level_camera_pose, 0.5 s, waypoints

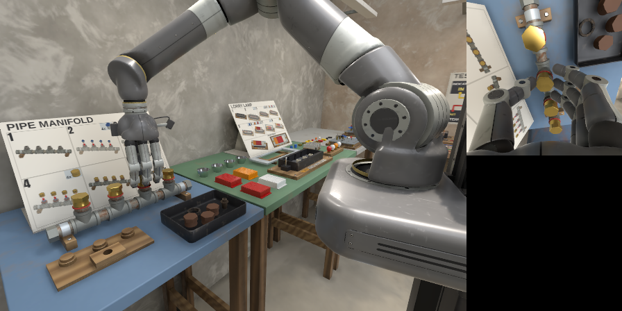R -257 238 639, 0 100 0, 54 0 -84, 29, tips 0 -26 175, 30 23 177, 0 26 178, -30 25 177. Base. Camera 1199, 0 27 96, 100 1 0
R436559410500600500554500416029t500500500i500500500m500500500r500500500 B500500500

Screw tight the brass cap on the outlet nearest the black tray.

R436559410500600500468500405013t500518494i500491497m500489497r500491498
